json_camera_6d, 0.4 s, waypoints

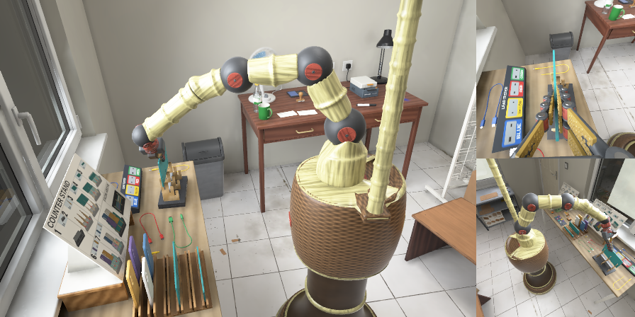R -338 -10 1497, 0 26 97, 100 -9 3, 4. Base. Camera 871, -6 -86 -51
{"arm": {"position": [-0.338, -0.010, 1.497], "rotation": [-0.090, -0.963, 0.254, 0.996, -0.086, 0.026], "gripper": 0.004}, "base": [0.000, 0.000, 0.000]}

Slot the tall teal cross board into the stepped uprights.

{"arm": {"position": [-0.336, 0.008, 1.507], "rotation": [-0.089, -0.963, 0.254, 0.996, -0.085, 0.029], "gripper": 0.000}, "base": [0.000, 0.000, 0.000]}
